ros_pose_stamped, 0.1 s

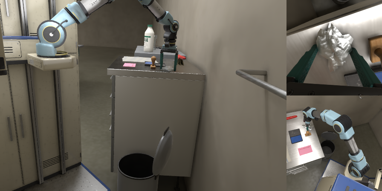R 767 -338 883, 6 3 -100, -37 93 0, 75. Camera -257 -1142 1110, 68 67 -30, 71 -70 6
pose: {position: {x: 0.7673, y: -0.3380, z: 0.8826}, orientation: {x: -0.191, y: 0.981, z: 0.007, w: 0.034}}
gripper: {position: 0.0753}

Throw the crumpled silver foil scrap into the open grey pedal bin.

pose: {position: {x: 0.7679, y: -0.3382, z: 0.8964}, orientation: {x: -0.191, y: 0.981, z: 0.007, w: 0.034}}
gripper: {position: 0.0743}
